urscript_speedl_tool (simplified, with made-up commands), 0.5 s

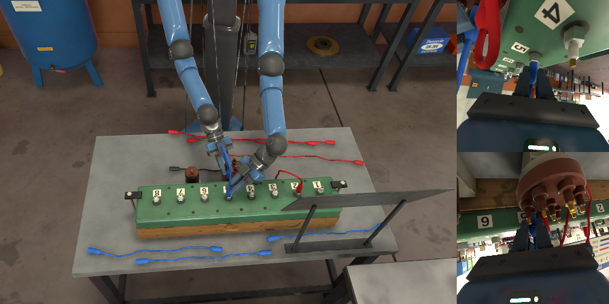R 49 1091 754, 36 64 -68, 90 -5 43, 18. L 64 1049 644, -63 69 -37, 51 0 -86, 17. Base. Camera 2038, 4 79 61, 100 -5 0

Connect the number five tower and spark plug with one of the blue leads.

right: speedl(in_tool([-0.035, 0.007, -0.027, 0.00, 0.00, 0.00]), a=5)
right: rq_move(166)
left: speedl(in_tool([-0.030, -0.005, -0.029, 0.01, -0.01, 0.01]), a=5)
left: rq_move(167)
set_base([0.000, 0.000, 0.002])
